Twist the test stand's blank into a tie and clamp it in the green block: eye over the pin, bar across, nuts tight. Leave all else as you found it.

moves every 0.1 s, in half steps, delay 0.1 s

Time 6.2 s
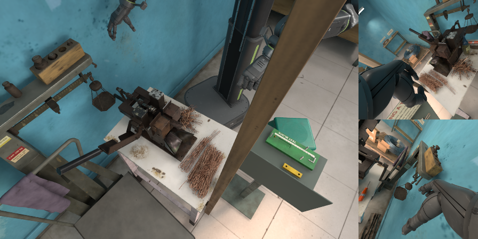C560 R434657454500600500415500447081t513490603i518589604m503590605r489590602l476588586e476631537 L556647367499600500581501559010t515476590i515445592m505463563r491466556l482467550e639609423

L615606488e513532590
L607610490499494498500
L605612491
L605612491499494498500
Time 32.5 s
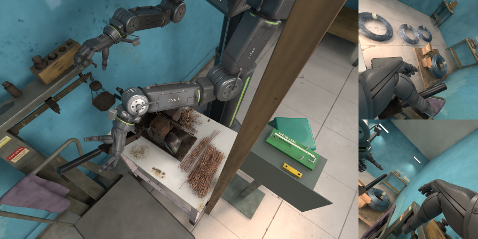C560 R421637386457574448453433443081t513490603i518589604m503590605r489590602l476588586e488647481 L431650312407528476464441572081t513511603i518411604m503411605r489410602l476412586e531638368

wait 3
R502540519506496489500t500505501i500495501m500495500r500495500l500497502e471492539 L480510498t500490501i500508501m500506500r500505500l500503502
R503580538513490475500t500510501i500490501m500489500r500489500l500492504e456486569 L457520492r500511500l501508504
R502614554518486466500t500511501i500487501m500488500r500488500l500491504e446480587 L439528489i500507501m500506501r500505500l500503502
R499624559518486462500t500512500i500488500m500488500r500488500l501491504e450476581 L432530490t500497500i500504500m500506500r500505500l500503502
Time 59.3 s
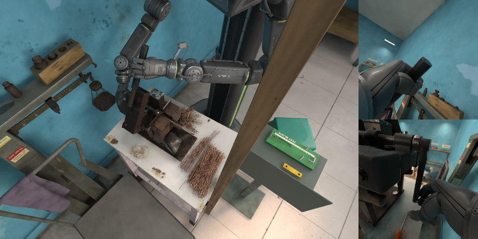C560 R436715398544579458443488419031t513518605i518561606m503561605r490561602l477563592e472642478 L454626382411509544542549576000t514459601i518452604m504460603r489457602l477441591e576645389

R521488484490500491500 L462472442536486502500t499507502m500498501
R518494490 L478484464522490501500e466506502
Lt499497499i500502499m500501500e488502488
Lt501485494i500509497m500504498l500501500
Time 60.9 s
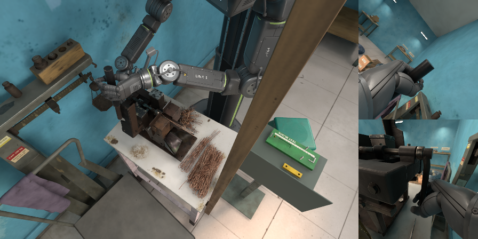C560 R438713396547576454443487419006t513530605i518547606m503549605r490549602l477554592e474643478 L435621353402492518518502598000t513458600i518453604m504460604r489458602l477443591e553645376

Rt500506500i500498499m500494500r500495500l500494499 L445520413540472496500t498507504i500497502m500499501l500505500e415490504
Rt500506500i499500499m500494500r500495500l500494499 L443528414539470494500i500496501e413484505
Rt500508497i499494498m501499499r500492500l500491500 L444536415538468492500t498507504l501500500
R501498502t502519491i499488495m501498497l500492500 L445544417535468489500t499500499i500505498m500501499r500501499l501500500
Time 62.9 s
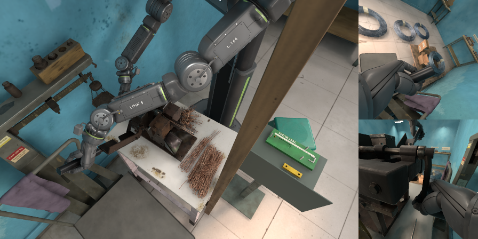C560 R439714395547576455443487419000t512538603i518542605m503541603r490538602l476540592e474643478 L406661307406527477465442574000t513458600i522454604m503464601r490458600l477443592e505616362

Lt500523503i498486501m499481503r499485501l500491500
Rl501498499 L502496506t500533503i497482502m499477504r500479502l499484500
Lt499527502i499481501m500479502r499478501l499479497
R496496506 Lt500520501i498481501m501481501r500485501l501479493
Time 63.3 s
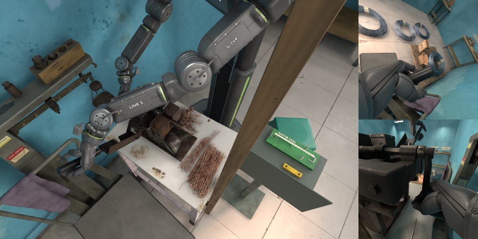C560 R439714395547576455443487419000t512538603i518542605m503541603r490538602l477539591e474643478 L406660307407527477465441573037t513487604i520435606m502440605r489438602l476425592e505616362

R493496509l500499500 Lt500510500i498488500m501486500r500486500l501485492
R486498513 Lt500504500i497495500m501490500l502490493
R481496517
R474496520 Ll500499499
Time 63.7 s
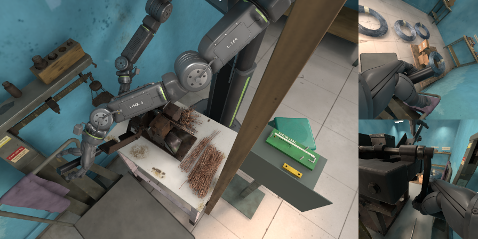C560 R438714395547576455443487419000t513537603i518542606m503541603r490538602l477540592e473643477 L406660307407527477465441573060t513497604i518424606m503425605r490424602l478411585e505616362

R469496524 Ll499503502
R465496526 Ll499504502
R464496528t504523488m501496498 Lt500501500i500499500m500499500r500499500l499506503
R468496527 L517490508t500507500i500494500m500493500r500493500l499500500
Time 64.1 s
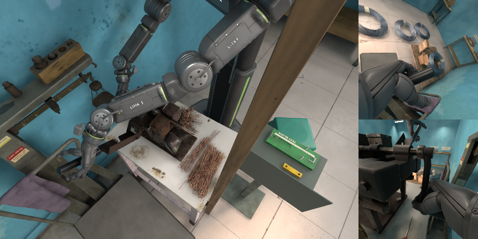C560 R435714398547576455443487419000t513537603i518542606m504541603r490538602l477540592e471642477 L406660307407527477465441573060t513497605i517424606m503424605r490424602l477418589e505616362

R471496523 L546478515t500508500i500493500m500492500r500493500l499498499
R475496522 L575466522t500506500l499495498
R477496518 L590458526l500498499
R481496517 L595454529e605564491
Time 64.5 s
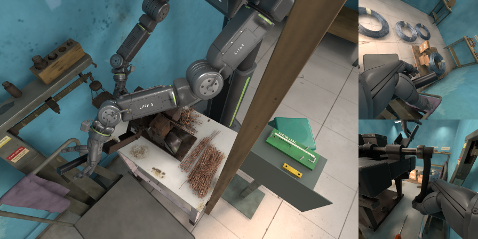C560 R432714400547576455443487419000t514537603i518542606m505541603r490538602l477540592e470642477 L415656309407527477464441573075t512505605i518417606m503417605r489417602l477416588e518628361

R483496516l500498499 L593454529e600550489
L577462526
Rt503523488
L519490509
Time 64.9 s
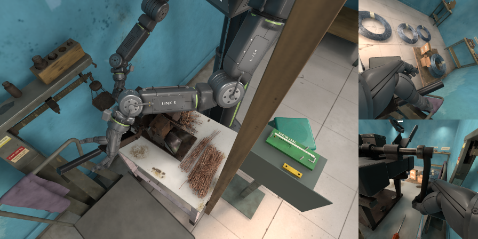C560 R432714400547576455443487419000t514537603i518542606m505541603r490538602l477539591e469641477 L429650312407527477465441573076t512505605i518417606m503417605r489417602l477416588e532635360

hold
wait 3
Rt503522488
L497496508
L495496509
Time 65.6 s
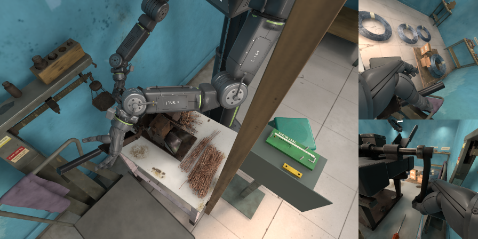C560 R432714400547576455443487419000t514537603i518542606m505541603r490538602l477539591e469641477 L429650312407527477465441573076t512505605i518417606m503417605r489417602l477416588e533635360

hold
hold
hold
hold
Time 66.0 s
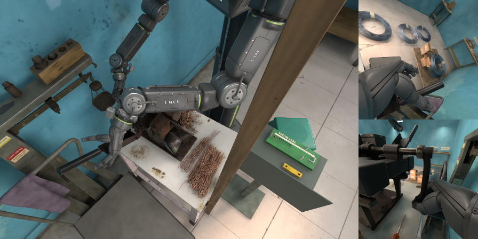C560 R432714400547576455443487419000t514537603i518542606m505541603r490538602l477539591e469641477 L429650313407527477465441573076t512505605i518417606m503417605r489417602l477416588e532635360

R488496512498500501500 Lm500502500
Lt500501500i498498499m500515497r500508500l500502501
Rt502521489m499495497l499499500 Lt500504499i497496498m501537483r500527493l501517504
L498498505t500505499i496495498m502541468r502547471l505543495
Lt500505499i497496499m502529466r502539458l506549472
Lm501511476r502520465l504531462
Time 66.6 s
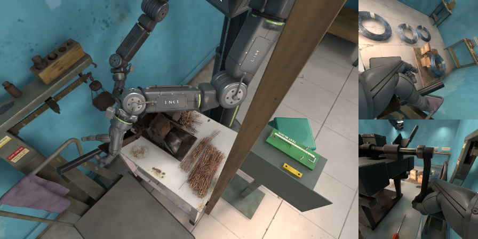C560 R432714400547576455444487418000t513537603i518542605m503541603r490538602l477540592e469641476 L429650313407527477465441573061t512509604i514412604m504457582r490457585l480448589e532635360

Rt502520489i498482491 Lm500503490l501509469
Rm502495497 Lm500501494l500498487
Rt501519490i498483492 Lt500497501r500500496l500499494
R491496510t500508495i500493497m500498498l500499500 L520498522498498494500t500491500i499505501
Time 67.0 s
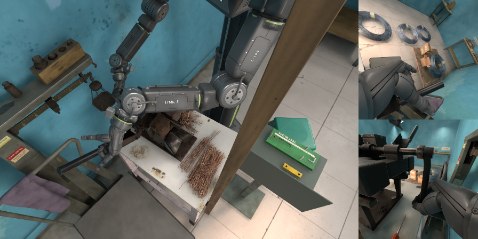C560 R432714400547576455444487419000t513537603i518542605m504541603r490538602l477540592e469641476 L429650313407527477465441573061t512511603i513411604m505463564r492467559l482467552e532635360

R500496504t499497499i501503501m499500500l500501500 L554500549491496484500t500487496i499510498m500500499
R502496504t498496499i501504501m499501500r500501500 L586502572487494475500t500486489i500511495e561532526
R504496505t499496500i500505501m499502500r500502500l500502500 L602504584485492470500t500488487i500512488e568538547
Ri500504501m499503500r500503500l500503500 L609504586485492470500t501490491i501511489e561542576
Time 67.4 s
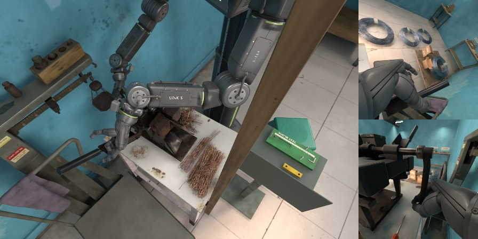C560 R432714400547576455443486419000t513533602i519545606m503542603r490539602l477540592e470642477 L438650320410534474458448575039t513495597i512423601m505464563r492467556l482467550e541640364

Ri500507501m499502500 L609506586485490470500t502488495i501510492e556544609
R496504506507502506500t499493501i500511499m499508501r500508500l499509500 L609508586485490470500i501510497e552540634
R490510511518502516500t499485501i499513499m500514501r500517501l499516501 L610508583484490468500i501510499e551528652
R483518516528504525500t500482501i499514498r500517500l500519500 L611508585484490468500t500497500i501505500e553516658
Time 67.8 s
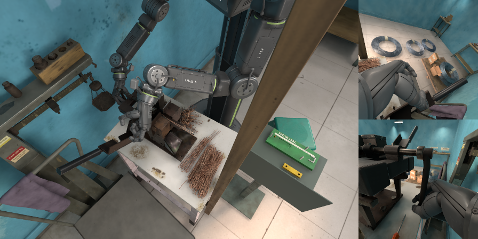C560 R431714401545577456443487419008t512529603i519551607m502547604r490545602l476547592e470642478 L456652334418547466447463576020t514483590i514437591m505464563r492467556l482467550e550646384

R482520519532504530500t500488501m501513501 L611506585482488469500t500498500i501505500e557502652
R480514520532504530500t500496501m501508501r500508499l501508499 L611506585482488469500t500499500e562490639
R479502522532504530500t500500501i500501500m501505501r500506500l500504500 L609506581483488470500t500498500e567480626
R479466522526504524500 L586506563487492475500t500497500e555478592
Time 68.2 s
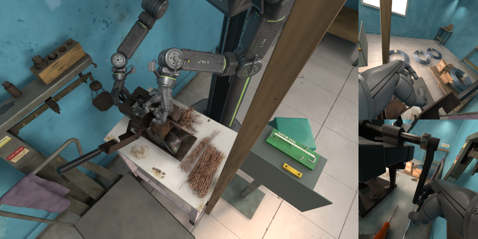C560 R428718404531590470443493418036t512515604i518564606m503562605r490561602l477564592e469641483 L474653348430557457438481576014t514480590i515443591m505464563r492467556l482467550e561646407

R481424521515502515500l500501500 L552504539t500499499i500502499m500500499r500499499
R484390518506502508500 Lt500495498i500506498m500500498r500500498l500500498
R485374515501500506500 Lt500501500i500501500m500500499r500500499l501500500
R487368506495502509500 Lt500497499i500503499r500500499l500500499
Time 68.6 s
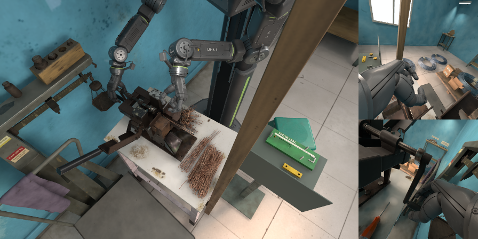C560 R424706408522595478442495418035t512515605i518563606m503563605r490564602l477565592e468639494 L483654354436561453435489575009t514477589i515447590m505464561r492466555l482467549e565644414

R491366495491504515500 Lt500501501i499497501m500500501r500500501l500500501
R497368482485508522500 L504498500
R502374469482510529500 Lt500501501
R504382459480510535500
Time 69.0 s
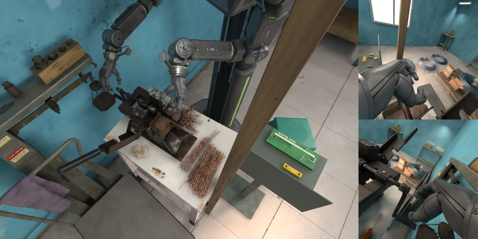C560 R422684407513595473441485421035t512515605i518563606m503563605r490564602l477565592e470638500 L483654354436561453434490575010t514477590i514445591m505464562r492467555l482467550e565644414

R506386454479512537500
R504390455479512537500
R505390452477512538500
R505392452478512540500
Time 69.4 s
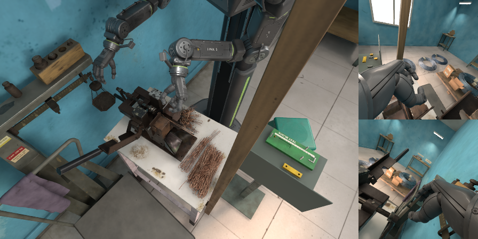C560 R421665399491592462441464427035t512515605i518563606m503563605r490564602l477565592e477642496 L483654354436561453434490575010t514477590i514444591m505464562r492467556l482467550e565644414

R505392452478512540500
R503392453478514540500
R503394453477514538500e527514447
R504414463483510531500e510508463
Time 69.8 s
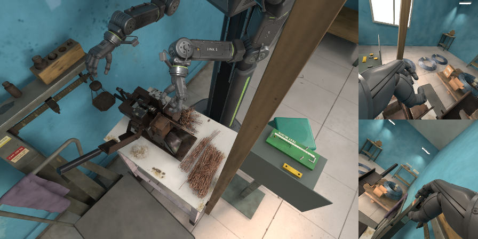C560 R421647391468582453447443437035t512515605i518563606m503563605r490564602l477565592e484645487 L483654354436561453434490575010t514477590i514444591m505464562r492467556l482467550e565644414

R504448479489506520500e499502483
R503478492
hold
R503498501
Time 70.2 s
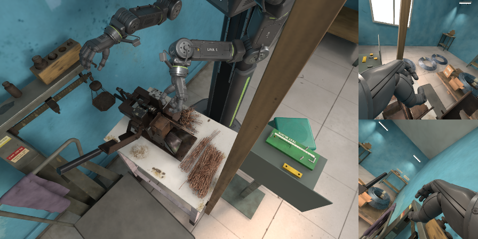C560 R421638387457575449452433443035t512515605i518563606m503563605r490564602l477565592e484646485 L483654354436561453434489575010t514477590i514444591m505464562r492467556l482467550e565644414

hold
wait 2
L504500498
R504500500 L506500498
L507500497
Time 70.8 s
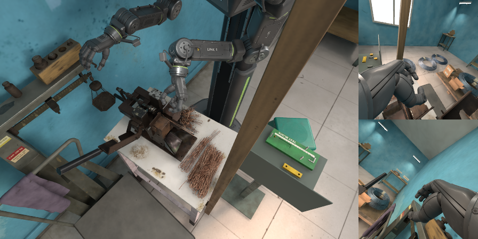C560 R421638387457574449452433443035t512515605i518563606m503563605r490564602l477565592e484646485 L483654354436561453434489575010t514477590i514444591m505464562r492467556l482467550e565644414

L506500498
hold
hold
hold
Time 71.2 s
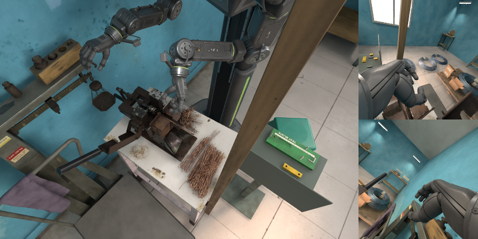C560 R421638387457574449452433443035t512515605i518563606m503563605r490564602l477565592e484646485 L483654354436561453434489575010t514477590i514444591m505464562r492467556l482467550e566644414

B496499503
B484495512
B469489524
B456484534
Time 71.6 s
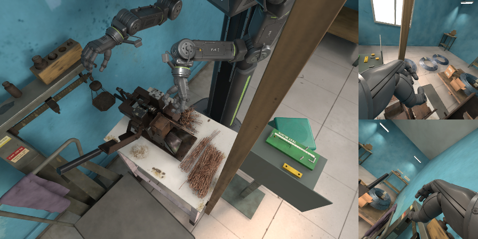C560 R424639386458575448453434442035t512515605i518563606m503563605r490564602l477565592e485646486 L487655354437561452433489573010t514477590i514444591m505464562r492467556l482467550e568644416

B451483538
B452484537
B462487530
B477492518
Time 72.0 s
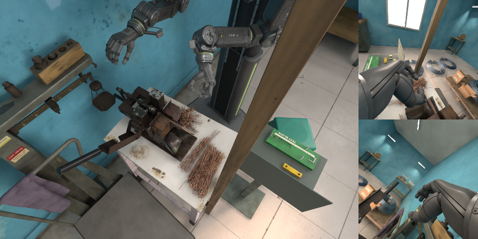C560 R447637394464574443460433438035t512515605i518563606m503563605r490564602l477565592e494646498 L513654370443560444425489565010t514477590i514444591m505464562r492467556l482467550e585644439

hold
hold
hold
hold
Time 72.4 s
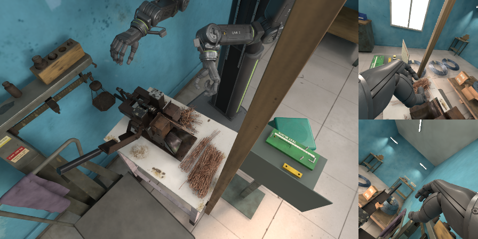C560 R446638392465575443461434437035t512515605i518563606m503563605r490564602l477565592e495646499 L512655369444561444424489564010t514477590i514444591m505464562r492467556l482467550e586644441

hold
hold
hold
hold
